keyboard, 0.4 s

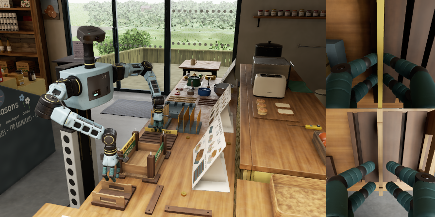R -247 802 1182, 0 100 0, -25 0 -97, 15, tips 19 -16 131, 19 16 131, -19 16 131, -19 -16 131. L -30 855 1863, 0 100 0, -25 0 -97, 1, tips 19 8 130, 19 -9 131, -19 -9 131, -19 8 131. Base. Camera 1676, 0 35 94, 100 0 0

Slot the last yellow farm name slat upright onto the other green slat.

L> a1 r16 s2 x1 ring 0 0 1
